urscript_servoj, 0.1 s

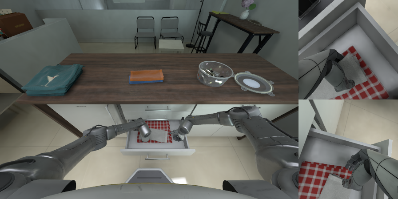R joints 49 42 -103 71 -108 34 -15, 486 -212 496, 26 61 -75, -29 -69 -66, 36, tips 14 25 134, 24 77 135, 6 77 135, -11 77 131. L joints 36 13 -72 56 -146 55 60, 515 47 458, 73 1 -68, 68 0 73, 39, tips 14 -23 134, 25 -79 135, 6 -78 135, -12 -74 131. Torso joints 683. Base. Head 0 49. Camera 133 -1 1379, 66 0 -75, 0 -100 0
servoj([0.8630, 0.7297, -1.8037, 1.2446, -1.8788, 0.5870, -0.2604]) # right
rq_move(167) # right
set_thumb([0.014, 0.025, 0.134]) # right
set_index([0.024, 0.077, 0.135]) # right
set_middle([0.006, 0.077, 0.135]) # right
set_ring([-0.011, 0.077, 0.131]) # right
servoj([0.6299, 0.2330, -1.2596, 0.9692, -2.5420, 0.9583, 1.0512]) # left
rq_move(160) # left
set_thumb([0.014, -0.023, 0.134]) # left
set_index([0.025, -0.079, 0.135]) # left
set_middle([0.006, -0.078, 0.135]) # left
set_ring([-0.012, -0.074, 0.131]) # left
set_torso([0.683])
set_base([0.000, 0.000, 0.0000])
set_head([0.0008, 0.8493])

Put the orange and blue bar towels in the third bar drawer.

servoj([0.8742, 0.7620, -1.7995, 1.2900, -1.8707, 0.5866, -0.2700]) # right
set_thumb([0.014, 0.024, 0.134]) # right
set_index([0.025, 0.077, 0.135]) # right
set_middle([0.007, 0.077, 0.135]) # right
set_ring([-0.011, 0.077, 0.132]) # right
servoj([0.6295, 0.2386, -1.2603, 0.9783, -2.5420, 0.9619, 1.0539]) # left
rq_move(167) # left
set_thumb([0.014, -0.024, 0.134]) # left
set_index([0.025, -0.077, 0.135]) # left
set_middle([0.006, -0.077, 0.135]) # left
set_ring([-0.012, -0.077, 0.131]) # left
set_base([0.000, 0.000, -0.0003])
set_head([0.0018, 0.8486])
